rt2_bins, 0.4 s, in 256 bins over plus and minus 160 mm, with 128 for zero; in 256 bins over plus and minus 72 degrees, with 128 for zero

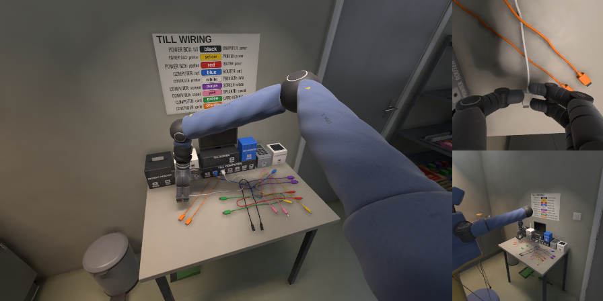R 802 -11 839, -1 13 -99, -99 11 2, 7, tips 0 -17 158, 15 10 160, -15 15 160. Base. Head -17 32. Camera 143 -31 1499, 81 -25 -54, -29 -96 0

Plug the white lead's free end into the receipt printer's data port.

0 142 153 140 131 133 65 255 128 131 127 128 126 127 128 126 127 128 128 128 128 128
